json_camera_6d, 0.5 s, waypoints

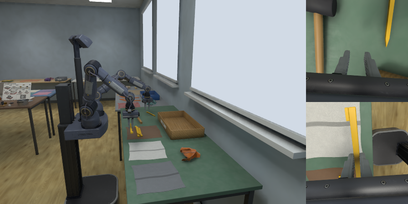R -164 181 1368, 0 97 25, -99 4 -16, 11. L -63 71 2052, 0 97 24, 91 -10 40, 30. Base. Camera 688, 0 -97 -25
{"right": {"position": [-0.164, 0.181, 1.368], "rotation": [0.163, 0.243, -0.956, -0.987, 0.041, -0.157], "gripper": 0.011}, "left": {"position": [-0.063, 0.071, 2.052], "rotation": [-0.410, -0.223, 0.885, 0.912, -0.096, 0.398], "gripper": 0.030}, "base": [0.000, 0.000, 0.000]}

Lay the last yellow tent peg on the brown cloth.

{"right": {"position": [-0.164, 0.181, 1.369], "rotation": [0.163, 0.242, -0.957, -0.987, 0.041, -0.157], "gripper": 0.000}, "left": {"position": [-0.034, 0.037, 2.172], "rotation": [-0.497, -0.213, 0.841, 0.868, -0.119, 0.483], "gripper": 0.033}, "base": [0.000, 0.000, 0.000]}
